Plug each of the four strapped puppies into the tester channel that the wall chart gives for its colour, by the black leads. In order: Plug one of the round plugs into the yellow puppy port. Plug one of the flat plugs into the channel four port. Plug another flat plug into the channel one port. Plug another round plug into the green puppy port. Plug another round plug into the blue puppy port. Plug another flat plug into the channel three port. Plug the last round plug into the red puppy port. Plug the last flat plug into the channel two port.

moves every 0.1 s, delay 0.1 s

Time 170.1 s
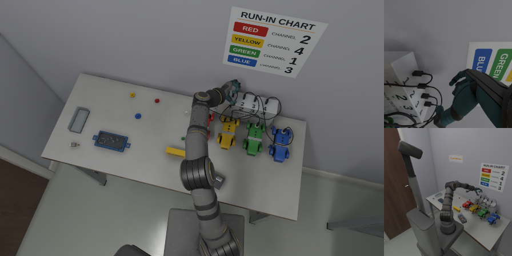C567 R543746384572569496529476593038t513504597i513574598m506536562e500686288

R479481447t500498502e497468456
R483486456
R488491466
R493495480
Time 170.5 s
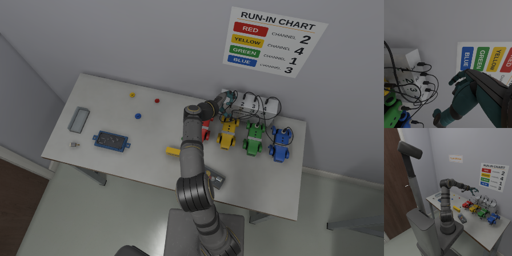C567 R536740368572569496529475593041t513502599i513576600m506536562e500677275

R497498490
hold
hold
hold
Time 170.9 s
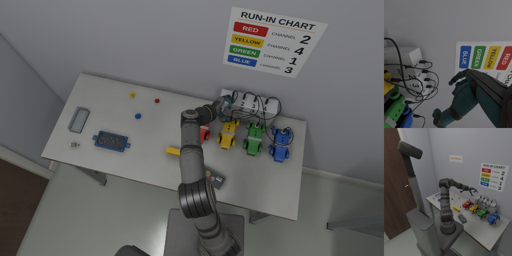C567 R535740366572569495529476592041t513502599i513576600m506536562e500676273

hold
hold
hold
hold
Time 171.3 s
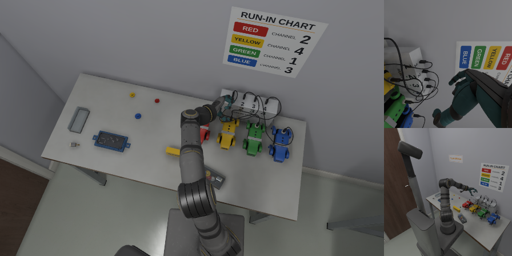C567 R535740366572569495530476592041t513502599i513576600m506536562e500676273

hold
hold
hold
hold
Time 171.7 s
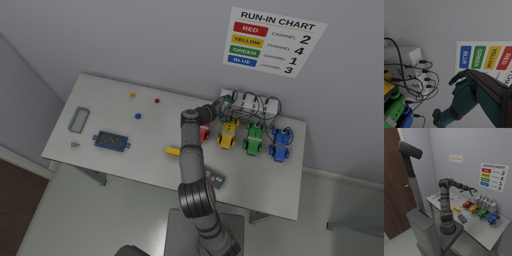C567 R535740366572569495530476592041t513502599i513576600m506536562e500676273

done
